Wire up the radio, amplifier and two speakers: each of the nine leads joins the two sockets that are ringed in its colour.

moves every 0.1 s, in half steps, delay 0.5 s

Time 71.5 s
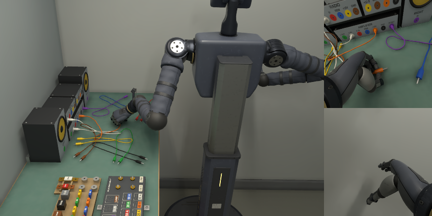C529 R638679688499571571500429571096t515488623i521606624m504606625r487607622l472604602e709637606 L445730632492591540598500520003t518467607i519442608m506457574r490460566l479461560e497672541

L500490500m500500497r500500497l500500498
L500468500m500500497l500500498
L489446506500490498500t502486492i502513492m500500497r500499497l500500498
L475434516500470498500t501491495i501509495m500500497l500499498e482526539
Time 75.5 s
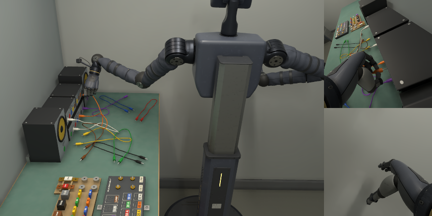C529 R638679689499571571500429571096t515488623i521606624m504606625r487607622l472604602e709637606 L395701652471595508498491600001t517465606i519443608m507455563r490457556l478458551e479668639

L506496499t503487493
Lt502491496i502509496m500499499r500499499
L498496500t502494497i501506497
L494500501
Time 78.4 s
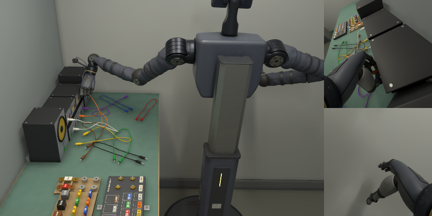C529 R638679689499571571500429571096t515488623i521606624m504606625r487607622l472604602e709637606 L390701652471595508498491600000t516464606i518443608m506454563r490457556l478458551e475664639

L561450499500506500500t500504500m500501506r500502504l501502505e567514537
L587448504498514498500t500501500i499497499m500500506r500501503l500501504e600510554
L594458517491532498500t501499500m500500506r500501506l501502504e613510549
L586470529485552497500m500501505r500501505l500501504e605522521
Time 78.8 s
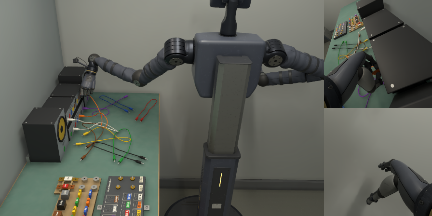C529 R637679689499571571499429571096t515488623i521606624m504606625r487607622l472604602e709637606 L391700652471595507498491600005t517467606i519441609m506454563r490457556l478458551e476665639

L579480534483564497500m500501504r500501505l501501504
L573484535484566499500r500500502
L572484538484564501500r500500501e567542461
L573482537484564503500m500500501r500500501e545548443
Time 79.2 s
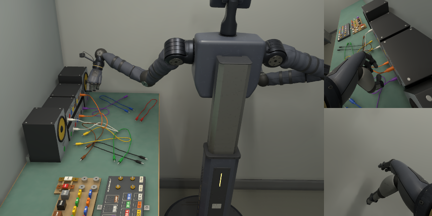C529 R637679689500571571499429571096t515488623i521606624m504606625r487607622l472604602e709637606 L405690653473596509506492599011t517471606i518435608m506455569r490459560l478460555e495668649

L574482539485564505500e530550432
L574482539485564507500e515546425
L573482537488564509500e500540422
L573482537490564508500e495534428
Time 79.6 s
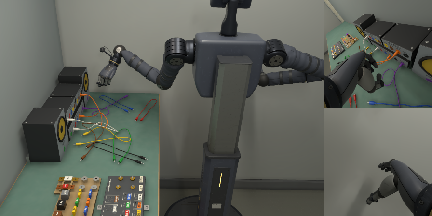C529 R638679689499571571499429571096t515488623i521606624m504606625r487607622l472604602e709637606 L423685660478597509551503586010t517470606i518435608m506456573r490460565l479461559e513676644

L574482539490564510500e503524440
L574482539492564512500e511518448
L574482539495564513500e506516450
L574480539495564513500e469516443
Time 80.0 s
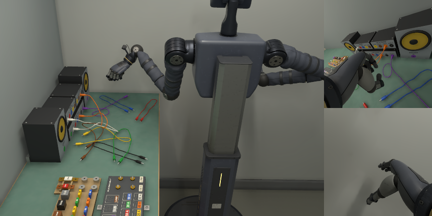C529 R638679689499571571500429571096t515488623i521606624m504606625r487607622l472604602e709637606 L439681669477597509584515551010t518470606i518435608m507457574r490460566l479461559e517686628

L574480539497564515500e425510438
L572482540499566515500e408500442
L572484540501566514500e427496454
L574482541503564514500e452496467
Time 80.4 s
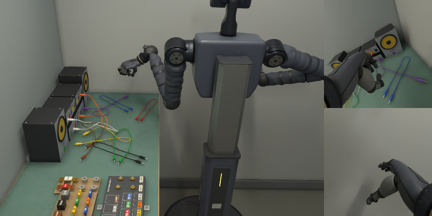C529 R638679689499571571499429571096t515488623i521606624m504606625r487607622l472604602e709637606 L455677678474596514597526505010t518470606i518435608m507457574r490460566l479461559e518691616

L579480542507564513500e462496473
L577480543509566512500
L574480541509566512500
L572480542510564510500
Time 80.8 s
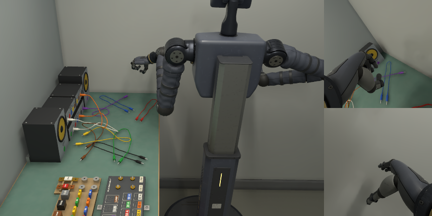C529 R638679689499571571499429571096t515488623i521606624m504606625r487607622l472604602e709637606 L472673687472593524583536458010t518470606i518435608m507457574r490460566l479461559e503692604

L570480542514562509500
L568480541514560507500
L554484533511548504500
L536488523508532500500
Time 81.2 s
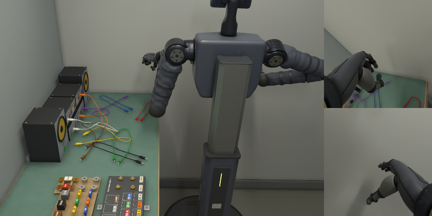C529 R638679689499571571500429571096t515488623i521606624m504606625r487607622l472604602e709637606 L490669696478589540550546426010t518470606i518435608m507457574r490460566l479461559e494690600

L515492513506516499500
L503496505504506499500
hold
hold
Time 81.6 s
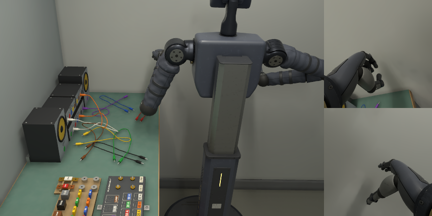C529 R638679689499571571499429571096t515488623i521606624m504606625r487607622l472604602e709637606 L504665704492584553514554417010t518470606i518435608m507457574r490460566l479461559e486687600

hold
L498500500
hold
L498500500
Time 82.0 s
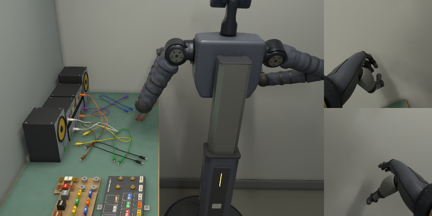C529 R638679689499571571499429571096t515488623i521606624m504606625r487607622l472604602e709637606 L510664707500582557500557418010t518470606i518435608m507457574r490460566l479461559e481685601

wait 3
B500500502
B499500507
B499500514
B498500522
R498500500 L496500499 B498500530
B497500538
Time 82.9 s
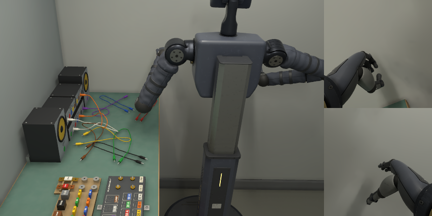C529 R638679689499571571499429571096t515488623i521606624m504606625r487607622l472604602e709637606 L509664707500582557501557418010t518470606i518435608m507457574r490460566l479461559e481685600

B497500544
R498498500 B496500550
B496500555
B495500561
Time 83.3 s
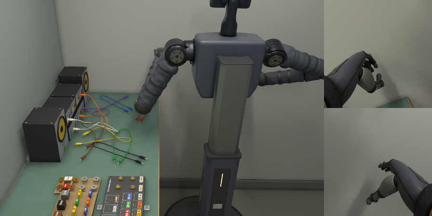C529 R632679691496571571496429571096t515488623i521606624m504606625r487607622l472604602e707637614 L503664703497582557505557418010t518470606i518435608m507457574r490460566l479461559e479685594

B494500566
B494500571
R500500498 B494500574
L500500498 B494500577
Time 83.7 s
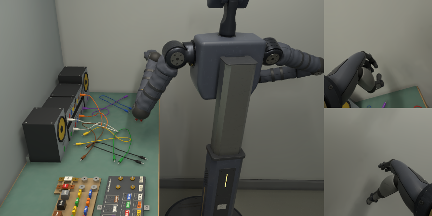C529 R615679696486571569486429569096t515488623i521606624m504606625r487607622l472604602e700637631 L486664691489582556516557420010t518470606i518435608m507457574r490460566l479461559e478684578

B494500580
B494499583
B493499584
R498500498 B493499584
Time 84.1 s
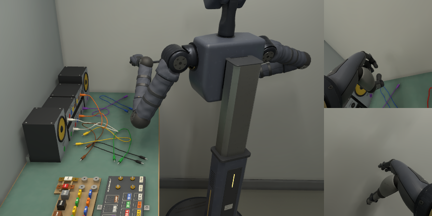C529 R594679700474571566474429566096t515488623i521606624m504606625r487607622l472604602e690637648 L467664671479582554530557424010t518470606i518435608m507457574r490460566l479461559e479684561

L500498498 B493499583
B493499582
L500500500 B494499581
B494499579
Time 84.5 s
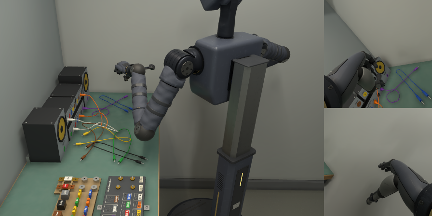C529 R560679697457571556457429556096t515488623i521606624m504606625r487607622l472604602e663637676 L446664635466582546549557435010t518470606i518435608m507457574r490460566l479461559e488684529

B494499575
R502498500 B494500571
B495500567
R502500502 B495500562
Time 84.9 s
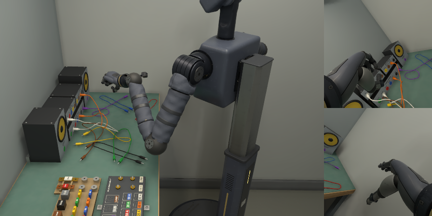C529 R534679688446571546446429546096t515488623i521606624m504606625r487607622l472604602e643638689 L436664602456582537563557447010t518470606i518435608m507457574r490460566l479461559e499684511

L500500502 B495500557
B496500551
B497500545
B497500538
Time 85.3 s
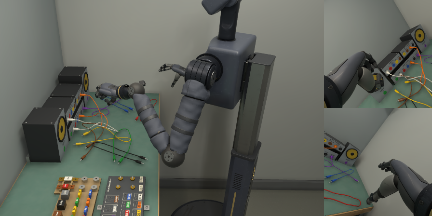C529 R509679673437571532437429532096t515488623i521606624m504606625r487607622l472604602e615638699 L434664567449582526573557463010t518470606i518435608m507457574r490460566l479461559e516684493

R500500502 L498500502 B497500532
B498500524
B499500517
R502500502 L500500502 B499500509
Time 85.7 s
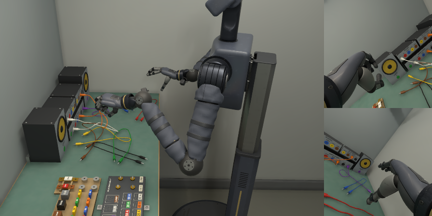C529 R494679658432571520432429520096t515488623i521606624m504606625r487607622l472604602e593637702 L438664541445582517578557477010t518470606i518435608m507457574r490460566l479461559e532684482

B500500505
B501500508
B502500519
R498500498 B502500531
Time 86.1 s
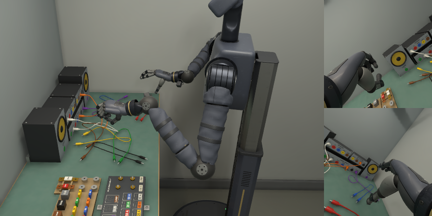C529 R486679648430571513431429513096t515488623i521606624m504606625r487607622l472604602e580637702 L443664525444582511580558485010t518470606i518435608m507457574r490460566l479461559e543684477

B503500541
R497500497 L499500496 B504500549
B505500557
B505500565
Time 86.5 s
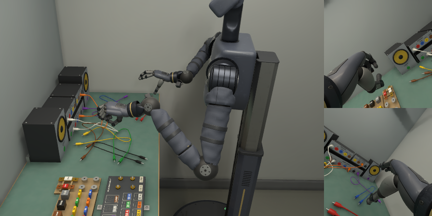C529 R484679646430571511430429511096t515488623i521606624m504606625r487607622l472604602e575637702 L444664522443582509581558487010t518470606i518435608m507457574r490460566l479461559e545685476

R500500498 L502500498 B505500571
B506500575
B507500577
B506500579
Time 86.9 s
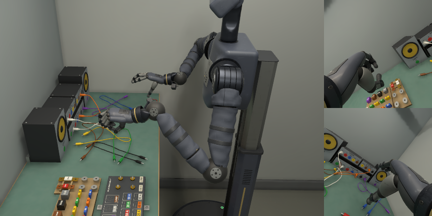C529 R472679631429571502429429502096t515488623i521606624m504606625r487607622l472604602e554637699 L449664504443582502582557498010t518470606i518435608m507457574r490460566l479461559e557684471

B506500579
B506500578
B506500574
B506500570
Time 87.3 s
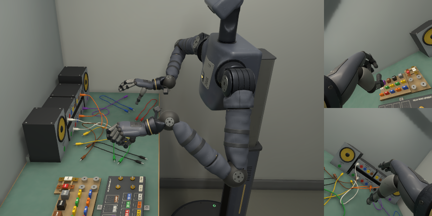C529 R458679605430571486431429487096t515488623i521606624m504606625r487607622l472604602e522638689 L463664476444582489580557516010t518470606i518435608m507457574r490460566l479461559e576684467

B505500564
B504500556
R500498502 L500500502 B504500547
B504500538
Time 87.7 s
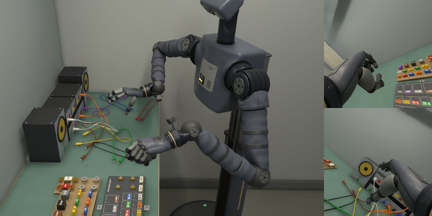C529 R450679578435571472435429472096t515488623i521606624m504606625r487607622l472604602e499638676 L482664453447582478575557532010t518470606i518435608m507457574r490460566l479461559e592684468

L498500502 B503500528
R498500502 L496500501 B501500517
R499500504 B500500507
hold
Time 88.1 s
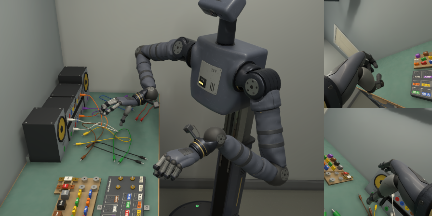C529 R448679552442571460442429460096t515488623i521606624m504606625r487607622l472604602e476638657 L504664435452582468568557546010t518470606i518435608m507457574r490460566l479461559e609684471

hold
hold
L498500500
hold
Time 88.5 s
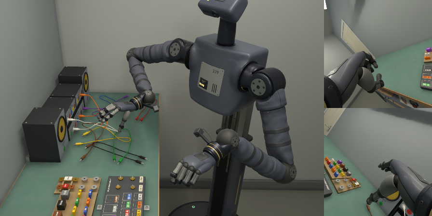C529 R448679540445571455446429455096t515488623i521606624m504606625r487607622l472604602e467637647 L515664428456582464563557552010t518470606i518435608m507457574r490460566l479461559e616684474

hold
hold
Rm500499500
Ri498500500m500485500r500492501l500499501
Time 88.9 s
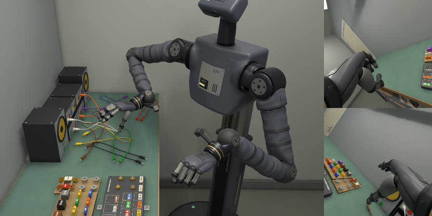C529 R448679540445571455446429455096t515488623i521606624m504606625r487607622l472604602e467637647 L515664429456582464563557552010t518470606i518435608m507457574r490460566l479461559e616685474

Ri496500500m500453485r500462496l502480507
Ri495500500m501445465r502437471l505448498
Rm502460454r502448450l507438471
Ri498500500m502483465r502475452l505460452
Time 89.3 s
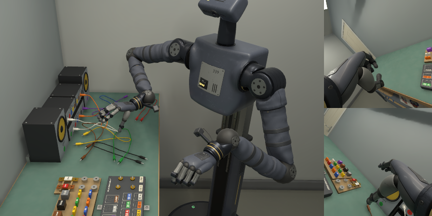C529 R448679540445571455446429455096t515488623i521606624m504606625r487607622l472604602e467637647 L514664429456582464563558552010t518470606i518435608m507457574r490460566l479461559e615685474

Rr501496474l502487464
Rl500501483
hold
Rr500500499l500501497e505504503
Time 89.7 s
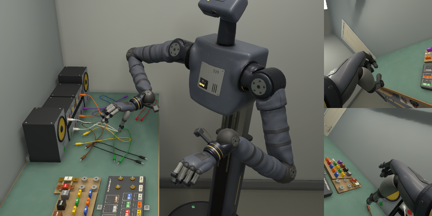C529 R448679540445571455446429455076t515488623i517605624m505553600r488552605l475564607e467637647 L514664429456582464563557552010t518470606i518435608m507457574r490460566l479461559e615685474

Re517516511
Re526526515
Re532530516
Re536532515
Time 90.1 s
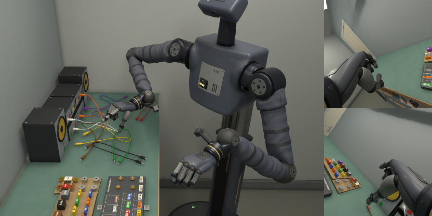C529 R448679540445571455446429455072t515488623i515606624m506543575r490540567l478539562e467637647 L514664429456582464563557552010t518470606i518435608m507457574r490460566l479461559e615685474

Re540536516
Re546542515
Re554546513
Re561550509
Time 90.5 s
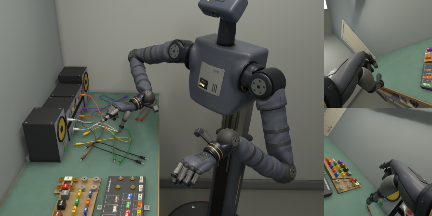C529 R448679540446571455446429455072t515488623i515606624m506543575r490540567l478539560e472642650 L514664429456582464563557552010t518470606i518435608m507457574r490460566l479461559e615685474

Re567554506
Re574558501
Re578558493
Re581556487
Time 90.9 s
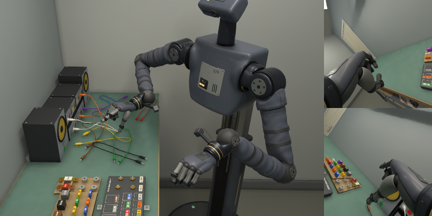C529 R448679540446571455445429455072t515488623i515606624m506543575r490540567l478539560e482650653 L514664429456582464563557552010t518470606i518435608m507457574r490460566l479461559e615685474

Re580554481
Re579550475
Re575546470
Re571542466
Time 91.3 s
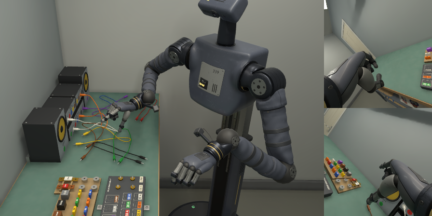C529 R448679540446571455445429455072t515488623i515606624m506543575r490540567l478539560e498662654 L514664429456582464563557552010t518470606i518435608m507457574r490460566l479461559e615685474

Re566538463
Re561532460
Re557528459
Re552526458
